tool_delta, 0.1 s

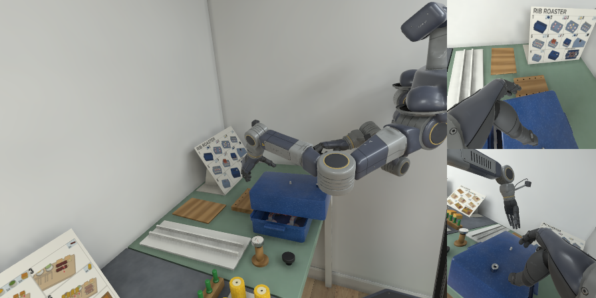R 331 463 988, -55 82 -16, -82 -50 27, 67, tips 15 6 125, 23 88 126, 6 88 125, -10 40 66, -22 39 60. L 95 460 1009, 52 75 40, 84 -39 -37, 96, tips 15 12 123, 21 -106 124, 4 -106 126, -13 -107 121, -28 -104 102. Base. Camera 694, -4 33 94, 99 13 0

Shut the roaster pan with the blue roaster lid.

R517492502494493514501t500500500i500499500r500500500l500500500 L512496507491494512500t500499500i500500500m500500500r500500500l500500500 B500500500
